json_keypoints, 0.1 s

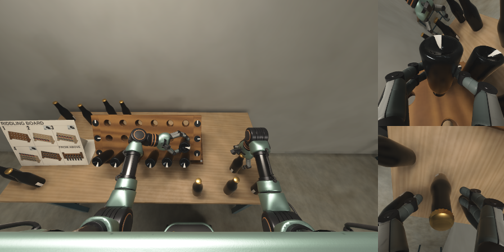R 466 -280 141, 1 0 -100, 97 25 1, 72, tips 0 -45 145, 12 44 147, -12 44 146. L 513 24 226, 16 -86 -48, -61 30 -74, 46, tips 0 31 145, 12 -32 147, -12 -33 146. Base. Head 0 52. Camera 130 0 862, 62 0 -78, 0 -100 0
{"right": {"points": [464.7, -279.3, 260.9, 421.7, -291.1, 140.3, 511.2, -268.0, 141.5], "thumb": [0.0, -45.3, 145.1], "index": [11.5, 44.2, 146.8], "middle": [-11.5, 44.5, 146.5]}, "left": {"points": [493.5, 128.0, 283.3, 492.5, 34.1, 201.6, 532.8, 14.4, 250.6], "thumb": [0.0, 31.1, 144.9], "index": [11.5, -31.9, 147.0], "middle": [-11.5, -32.9, 146.5]}, "base": [0.0, 0.0, 0.000], "head": [0.000, 0.900]}

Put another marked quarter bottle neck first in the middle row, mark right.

{"right": {"points": [467.0, -278.6, 240.7, 433.1, -287.4, 120.9, 499.7, -270.2, 120.6], "thumb": [0.0, -32.9, 145.1], "index": [11.5, 32.6, 146.8], "middle": [-11.5, 32.9, 146.5]}, "left": {"points": [510.4, 128.7, 269.1, 514.4, 32.7, 192.6, 545.6, 17.3, 231.3], "thumb": [0.0, -2.2, 131.3], "index": [11.5, -3.8, 138.1], "middle": [-11.5, -4.8, 137.6]}, "head": [-0.002, 0.900]}
